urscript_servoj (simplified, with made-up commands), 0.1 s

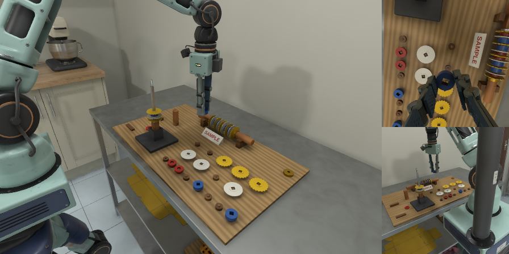R joints -25 32 -43 93 24 64 42, 541 -51 200, 1 0 -100, 91 41 1, 30. Torso joints 394. Base. Camera 92 -548 510, 54 68 -50, 79 -62 1
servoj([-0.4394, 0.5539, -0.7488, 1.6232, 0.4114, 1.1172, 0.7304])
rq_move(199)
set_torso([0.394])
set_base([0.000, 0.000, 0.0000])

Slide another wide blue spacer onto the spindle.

servoj([-0.5465, 0.4602, -0.7670, 1.6589, 0.3449, 1.1607, 0.8024])
rq_move(217)
